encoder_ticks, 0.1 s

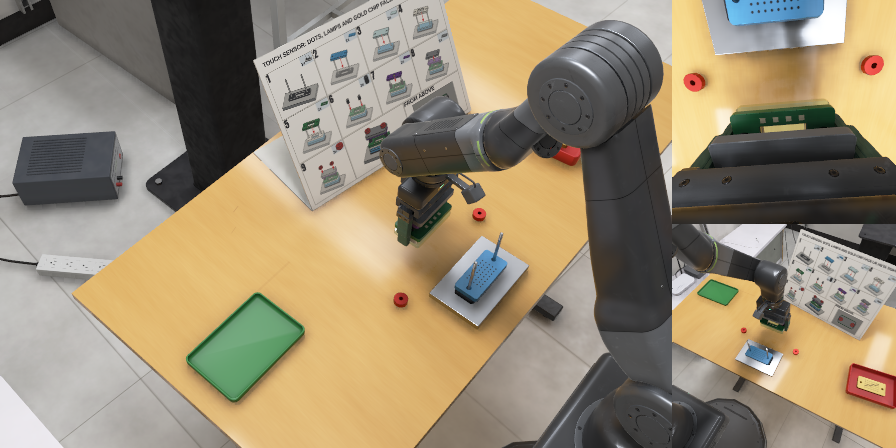R joints 6 41 91 0 47 -6, 530 -113 854, 0 0 -100, -1 100 0, 98. Torso joints 421. Base. Camera 133 565 1863, 40 -45 -80, -75 -66 0
2112,2517,3087,2045,2588,1977,98,421,0,0,2048

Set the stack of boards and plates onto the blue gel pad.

2114,2458,3083,2045,2652,1974,89,422,0,0,2048
